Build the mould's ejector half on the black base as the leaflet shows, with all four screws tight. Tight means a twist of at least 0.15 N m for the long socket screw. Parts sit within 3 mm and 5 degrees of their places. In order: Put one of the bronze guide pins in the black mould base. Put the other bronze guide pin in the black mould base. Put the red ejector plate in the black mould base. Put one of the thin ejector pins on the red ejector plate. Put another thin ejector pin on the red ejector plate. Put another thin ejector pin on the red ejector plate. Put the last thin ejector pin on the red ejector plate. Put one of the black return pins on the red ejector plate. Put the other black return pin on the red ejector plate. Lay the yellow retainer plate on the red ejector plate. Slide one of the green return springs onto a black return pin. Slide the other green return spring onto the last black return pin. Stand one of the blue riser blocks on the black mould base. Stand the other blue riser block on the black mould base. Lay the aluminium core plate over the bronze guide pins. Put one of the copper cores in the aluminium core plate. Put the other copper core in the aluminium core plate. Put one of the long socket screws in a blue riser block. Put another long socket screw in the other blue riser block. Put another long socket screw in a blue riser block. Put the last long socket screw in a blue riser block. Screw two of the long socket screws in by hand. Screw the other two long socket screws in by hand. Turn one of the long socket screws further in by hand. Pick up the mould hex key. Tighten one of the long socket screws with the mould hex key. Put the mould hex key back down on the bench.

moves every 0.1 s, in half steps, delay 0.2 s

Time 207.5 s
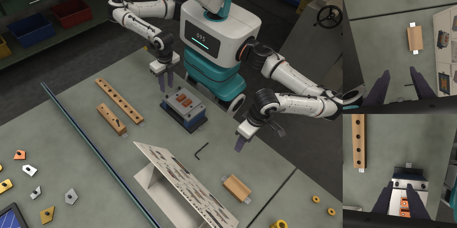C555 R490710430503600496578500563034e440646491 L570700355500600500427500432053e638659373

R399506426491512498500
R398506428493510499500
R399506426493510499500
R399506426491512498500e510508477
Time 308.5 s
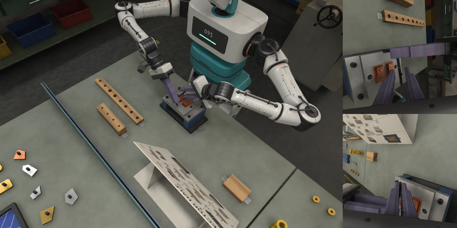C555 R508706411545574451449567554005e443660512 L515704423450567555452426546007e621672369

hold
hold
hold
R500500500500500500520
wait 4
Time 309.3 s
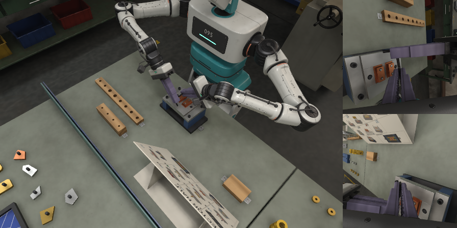C555 R508706411546574451449567554021e443660511 L515704423450567555452426546006e621672369

hold
R493490507
R481470521
R464454540501504499500
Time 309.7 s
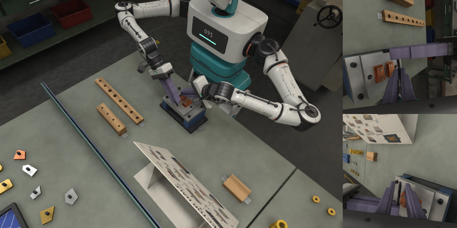C555 R507706412546574451449567554025e443660512 L515704423450567555451426546006e621672369

R446448564508512497500e489474573
R434458586517524493500e491470594 L508502485494500495500
R431478599523536489500e496480609 L522504460485502487500
R430496606529542486500e504492613 L537506428473502476500
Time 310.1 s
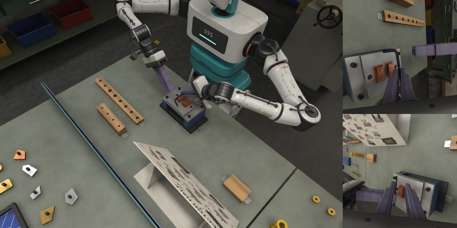C555 R496696425542576451456565562025e441655528 L515704422451568554450427547006e621671369

R430502609532544485500e512498607 L552510399461502465500
R430502609532546485500e520496606 L563510382454502459500
R428502610532546485500e527500599 L566508374451502456500
R428502610533544484500e531504592 L565506376452502457500
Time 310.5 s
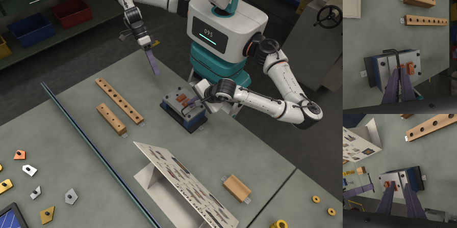C555 R481695449535582454488553584025e444654552 L526706402469589534438454564006e618665368

R428502610533544484500 L561508383455502460500
R431502607532544485500 L549522409464502468500
R434500604530544487500 L529548446478500480500
R442500593526538489500 L514566475490500491500
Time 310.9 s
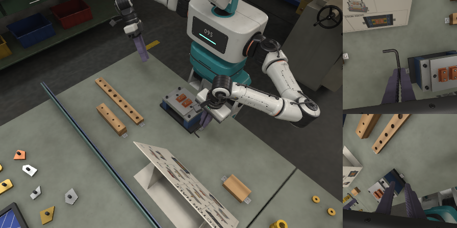C555 R467695472531587462523532592025e451656571 L538708378496600504432494573006e613661366

R455502572522530490500 L504572493
R470502546517518493500 L501574499
R486502519508508497500 L500574500e509516502
R496500504 L501574499
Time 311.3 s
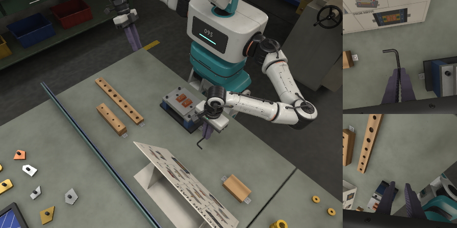C555 R457695488530590468546516588025e456658578 L540723375500600500432500573006e614666367

L500572497
R500500500 L500564500
L499552501
L499532501
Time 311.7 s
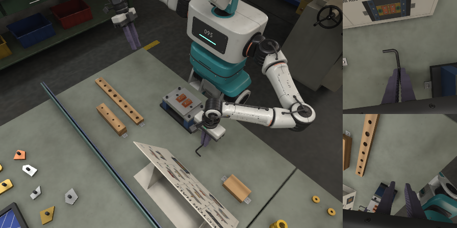C555 R456695489530590469546515587025e456658578 L540739375500600500432500573006e614670367

L500514500
hold
hold
hold
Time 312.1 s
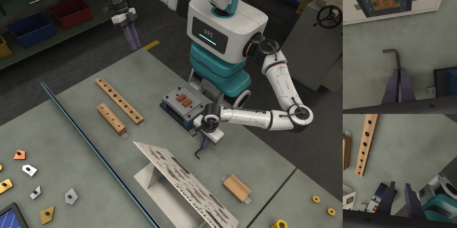C555 R456695489530590469546515587025e456658578 L539743375499600500432500573006e615672367

L500500500
L500504500
L500508500
L500510500
hold
L500506500
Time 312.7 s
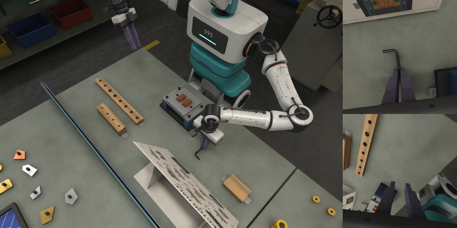C555 R457695489530590469546515587025e456658578 L540744375500600500432500573006e614672367

hold
L500500500
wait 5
L499500499500500500524
hold
hold
hold
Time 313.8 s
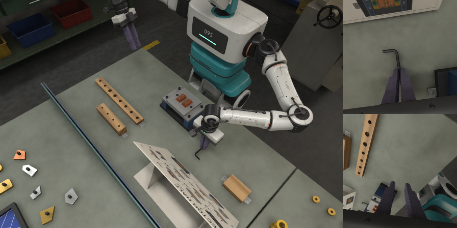C555 R456695489530590469546515587025e456658578 L539744375500600500432500573006e614672367

hold
hold
L500496500
L501476501
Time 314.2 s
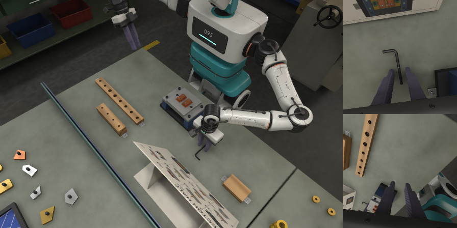C555 R456695489530590469546515587025e456658578 L539744375500600500432500573030e614672367

L500450500
L500426500
L500410500
L500406500
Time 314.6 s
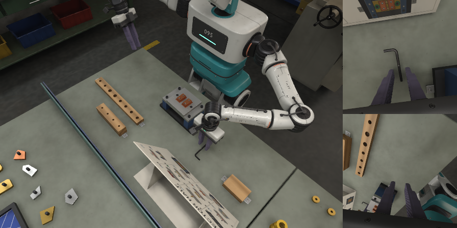C555 R456695489530590469546515587025e456658578 L539737375499600500432500573030e615669367

L499412501
L500428500
L500446500
L500472500
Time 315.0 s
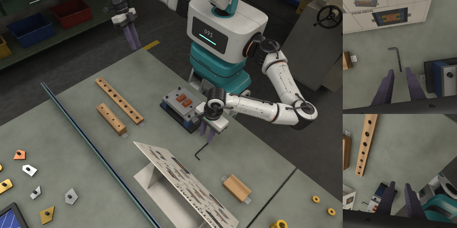C555 R456695489530590469546515587025e456658578 L539717375499600499432500573030e613664366

hold
hold
hold
hold
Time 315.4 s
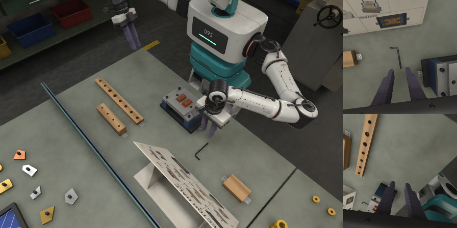C555 R456695489530590469546515587025e456658578 L539712375499600500432500573030e612663366

hold
hold
hold
hold
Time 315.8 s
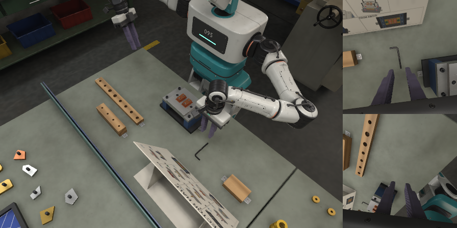C555 R456695489530590469546515587025e456658578 L539712375500600500432500573030e612663366

hold
hold
hold
hold
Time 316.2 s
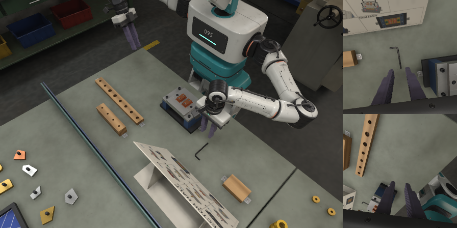C555 R456695489530590469546515587025e456658578 L539712375500600500432500573030e612663366

done
